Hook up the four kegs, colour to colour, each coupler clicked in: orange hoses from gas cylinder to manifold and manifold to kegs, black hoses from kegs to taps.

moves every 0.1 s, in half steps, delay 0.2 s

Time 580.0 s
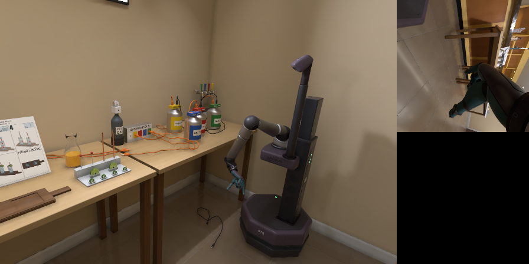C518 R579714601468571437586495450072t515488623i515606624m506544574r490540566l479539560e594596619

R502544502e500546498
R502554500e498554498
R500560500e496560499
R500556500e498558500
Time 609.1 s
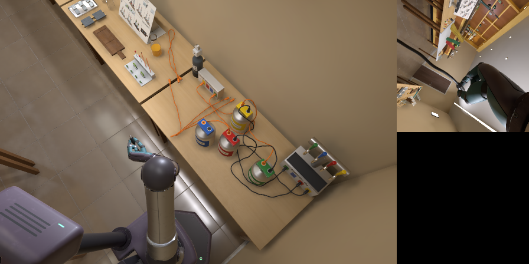C568 R419766345459509591409501459002t513535624i516559626m507545563r490543556l478542551e468673287

hold
hold
hold
hold
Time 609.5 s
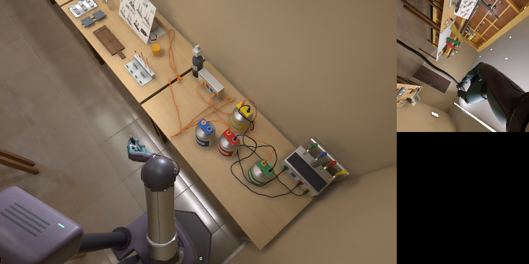C568 R419766345459509591409501459002t513535624i516559626m507545563r490543556l478542551e468673287

hold
hold
hold
R504482500501500502500
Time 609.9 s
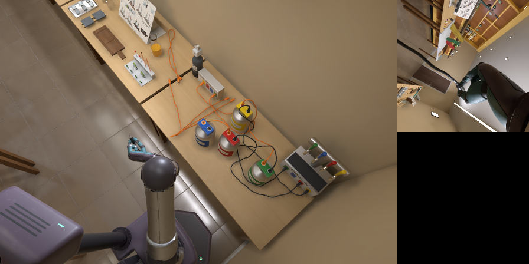C568 R419766345459509591409501459002t513535624i516559626m507545563r490543556l478542551e468673287

R511464506502502506500
R520438511507504510500t506529487
R526418515510504513500
R534394518513506516500
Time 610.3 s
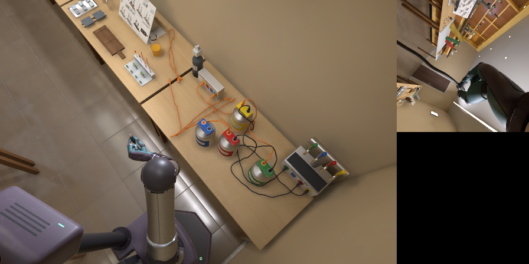C568 R420763346460507591408499460002t512535624i516559626m507545563r490543556l478542551e469672286

R540378522517506519500
R543368521517506519500
R545362520519506518500
R546360517520508517500
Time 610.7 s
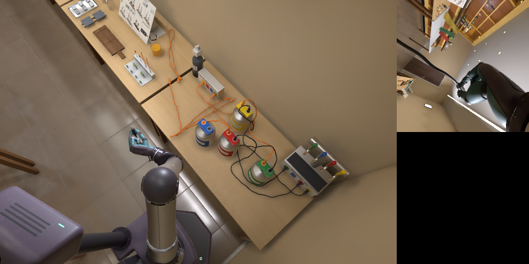C568 R425746350463497593408494463002t513535624i516559626m507545563r490543556l478542551e471666278

R547358513521508515500
R545358509523506512500
R544356505523506512500t507529487
R543358504524504510500
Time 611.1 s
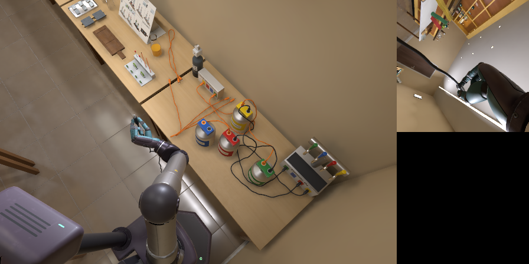C568 R433723353467484593407489465002t513535624i516559626m507545563r490543556l478542551e472660265

R541358500523504508500
R540356496522504506500
R536354493522504506500
R534354488521502504500
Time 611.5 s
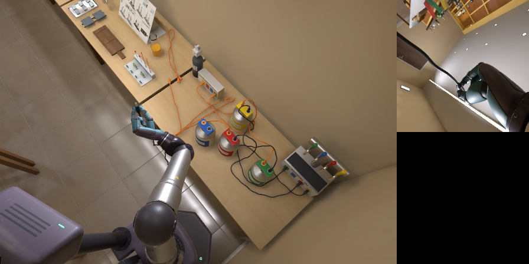C568 R440700354470471591407489466002t514535624i516559626m507545563r490543556l478542551e471655253

R532356484521502504500
R535356479522502501500
R539356475522502501500
R543356469522504501500
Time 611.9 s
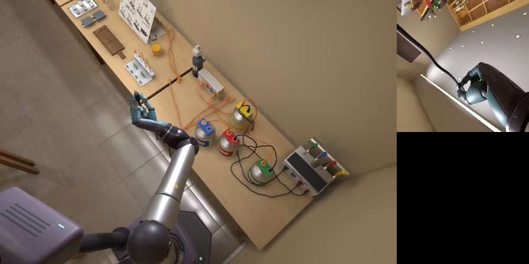C568 R446676353472460588406491466002t514535624i516559626m507545563r490543556l478542551e469653243

R545360463520504502500
R546362459520506502500
R546362455520506500500
R549364451520508500500
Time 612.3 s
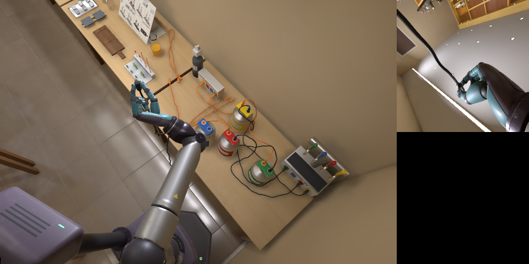C568 R453653348474450583406494467002t514535624i516559626m507545563r490543556l478542551e466652234

R549366447520510500500
R550368444518512501500
R549372442518512501500
R546382446516512502500
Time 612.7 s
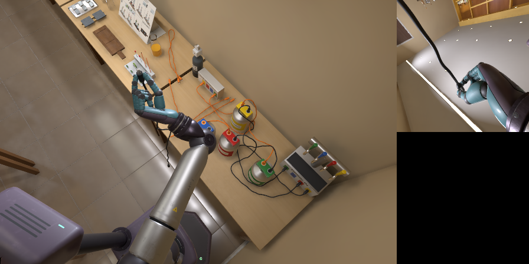C568 R461631341478442578404498471002t514535624i516559626m507545563r490543556l478542551e463652228

R540398451513510501500
R533420460512508502500
R525440468509506501500
R515464479
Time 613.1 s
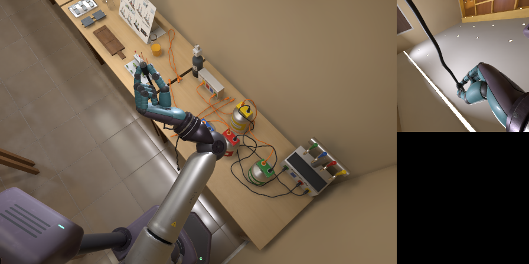C568 R468612332482436575403499477002t514535624i516559626m507545563r490543556l478542551e461652223

hold
hold
hold
hold
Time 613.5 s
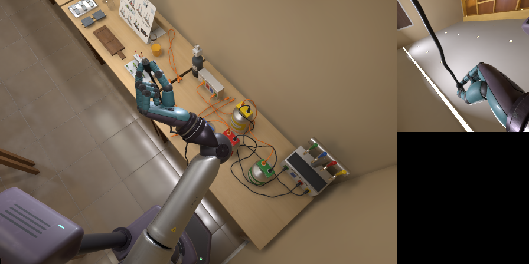C568 R470606329484434573402500478002t514535624i516559626m507545563r490543556l478542551e460652222

R500498496
hold
R501498493
hold
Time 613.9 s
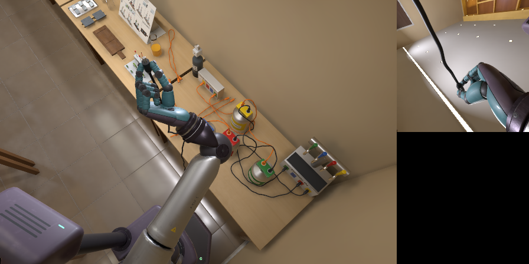C568 R470606329484433573402500479002t514535624i516559626m507545563r490543556l478542551e460652222

R501498493
hold
hold
hold
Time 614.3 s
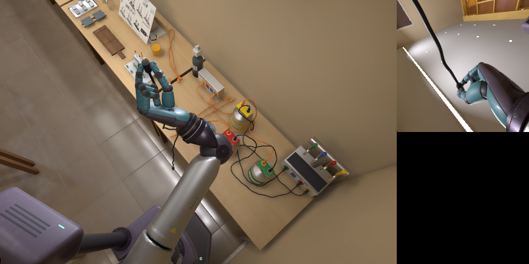C568 R470606329484433573402500479002t514535624i516559626m507545563r490543556l478542551e460652222

hold
hold
hold
hold
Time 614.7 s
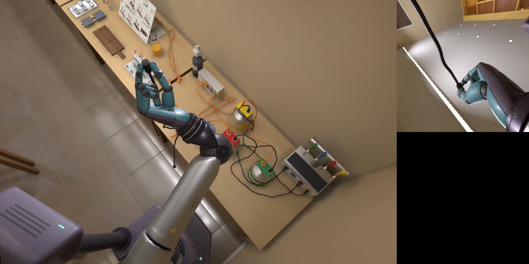C568 R470606329484433573402500479002t514535624i516559626m507545563r490543556l478542551e460652222

hold
hold
hold
hold
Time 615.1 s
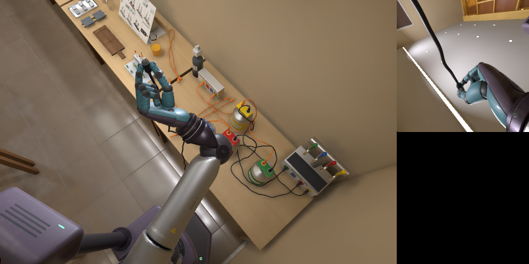C568 R470606329484433573402500479002t514535624i516559626m507545563r490543556l478542551e460652222

Rt507529487
hold
hold
hold
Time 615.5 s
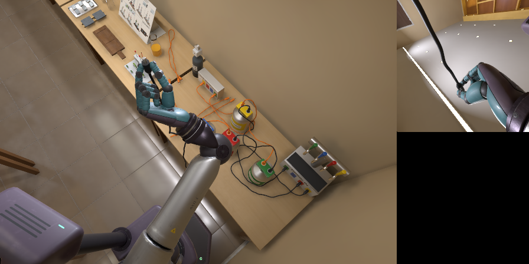C568 R470606329484433573402500479002t515535624i516559626m507545563r490543556l478542551e460652222

hold
hold
hold
hold
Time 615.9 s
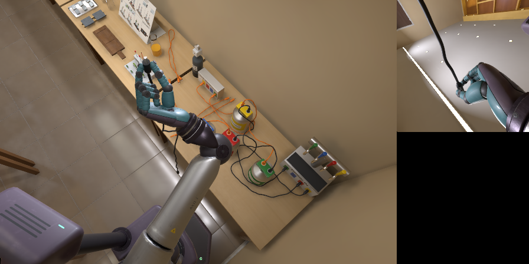C568 R470606329484433573402500479002t517535624i516559626m507545563r490543556l478542551e460652222

hold
Rt503529487i506471486
hold
hold
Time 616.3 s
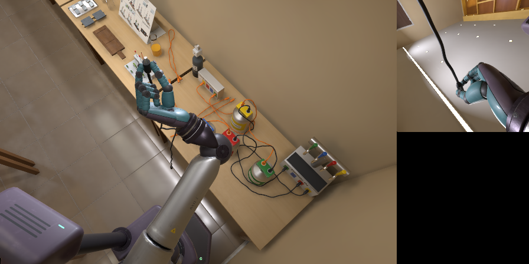C568 R470606329484433573402500479002t517535624i516559626m507545563r490543556l478542551e460652222

hold
hold
hold
hold
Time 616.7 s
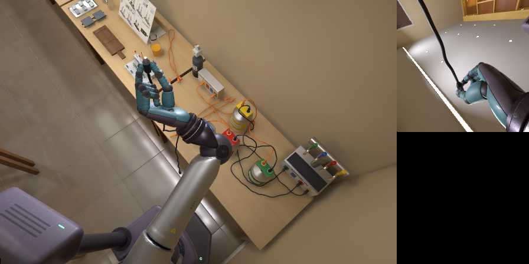C568 R470606329484433573402500479002t517535624i516559626m507545563r490543556l478542551e460652222

Rt502529487
hold
hold
hold
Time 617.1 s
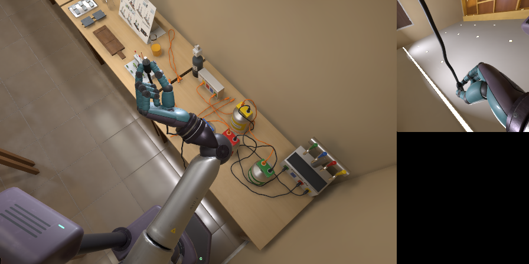C568 R470606329484433573402500479002t516535624i516559626m507545563r490543556l478542551e460652222

hold
hold
hold
hold
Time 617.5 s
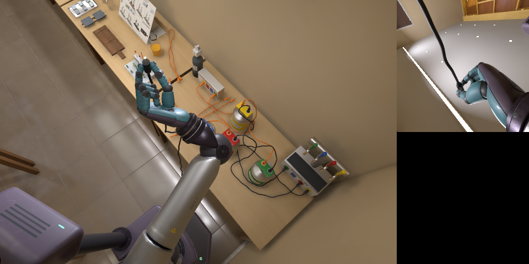C568 R470606329484433573402500479002t516535624i516559626m507545563r490543556l478542551e460652222

hold
hold
hold
Rt501529487i506470485
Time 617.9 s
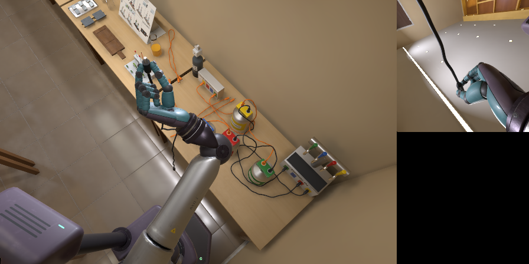C568 R470606329484433573402500479002t516535624i516559626m507545563r490543556l478542551e460652222

hold
hold
hold
hold
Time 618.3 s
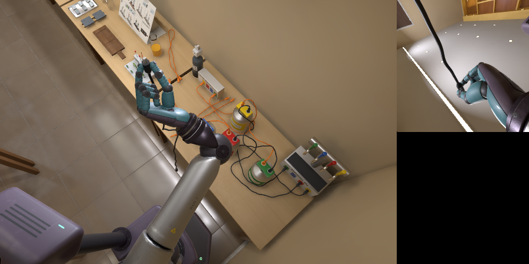C568 R470606329484433573402500479002t513535624i516559626m507545563r490543556l478542551e460652222

hold
Rt507528488
hold
hold
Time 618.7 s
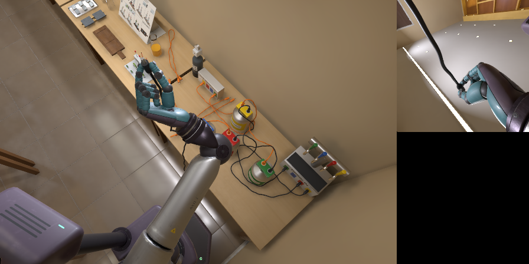C568 R470606329484433573402500479001t511536624i516559626m507545563r490543556l478542551e460652222

hold
hold
hold
hold
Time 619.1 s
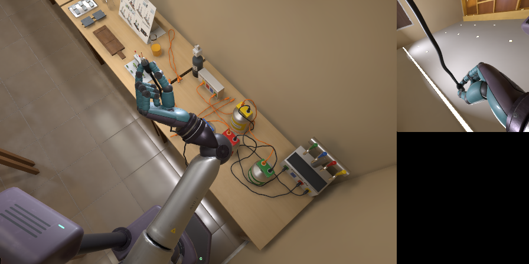C568 R470606329484433573402500479002t512535624i516559626m507545563r490543556l478542551e460652222

hold
Rt508528487
hold
hold
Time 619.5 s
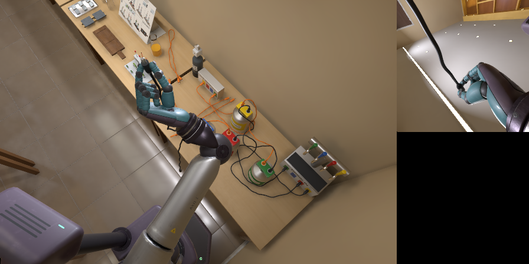C568 R470606329484433573402500479002t512535624i516559626m507545563r490543556l478542551e460652222

hold
hold
hold
hold
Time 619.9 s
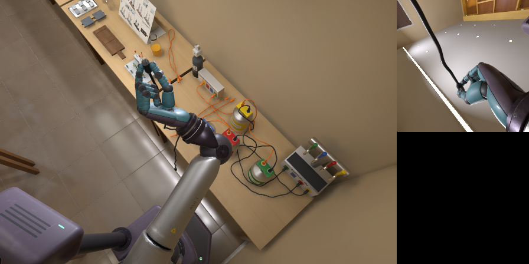C568 R470606329484433573402500479002t514535624i516559626m507545563r490543556l478542551e460652222

hold
hold
hold
hold
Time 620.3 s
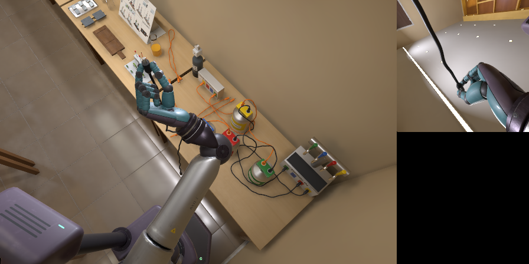C568 R470606329484433573402500479002t514535624i516559626m507545563r490543556l478542551e460652222

hold
hold
hold
hold
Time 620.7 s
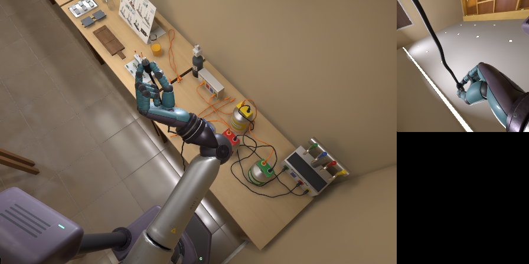C568 R470606329484433573402500479002t514535624i516559626m507545563r490543556l478542551e460652222

hold
hold
hold
hold
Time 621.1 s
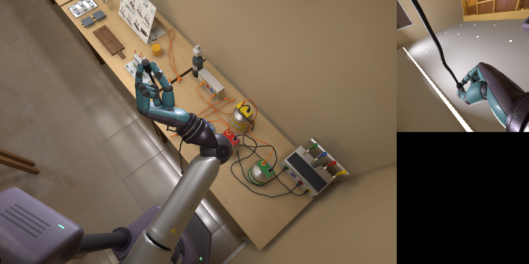C568 R470606329484433573402500479002t514535624i516559626m507545563r490543556l478542551e460652222

R518502507500508500500
R536504519500514500500
R551506528500518500500
R554506531500518500500
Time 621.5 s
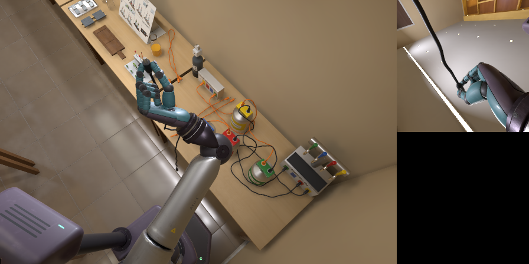C568 R472606330485433573402500480002t514535624i516559626m507545563r490543556l478542551e460652222

R555506533500520500500
R555506533498520501500
R554506531498520501500t507529488
R554506531498520501500
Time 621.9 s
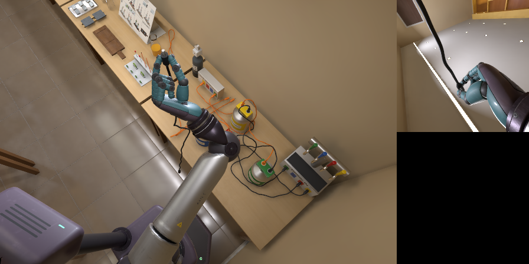C568 R482608336494434575400500492002t514535624i516559626m507545563r490543556l478542551e463652227

R554506531500520500500
R555506533500520500500
R555506533500520500500
R554506531498520501500
